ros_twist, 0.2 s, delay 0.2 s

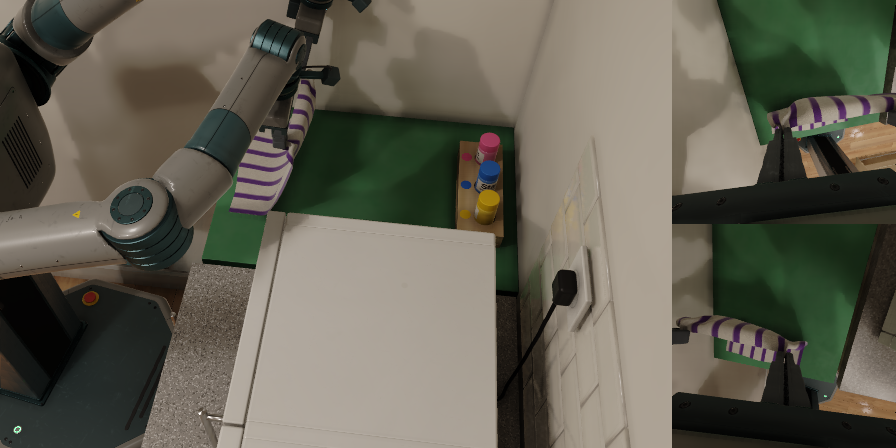R 533 236 1099, -9 15 -98, 15 -98 -16, 3. L 509 425 1099, -19 -10 -98, 14 -99 7, 3. Base. Camera 872 -596 2091, -15 56 -82, 96 28 1

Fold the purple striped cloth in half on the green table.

right_twist: {linear: {x: 0.093, y: 0.012, z: -0.074}, angular: {x: 0.01, y: -0.12, z: -0.01}}
right_gripper: {position: 0.005}
left_twist: {linear: {x: 0.091, y: 0.011, z: -0.069}, angular: {x: 0.00, y: 0.00, z: 0.00}}
left_gripper: {position: 0.004}
cmd_vel: {linear: {x: 0.000, y: 0.000}, angular: {z: 0.00}}
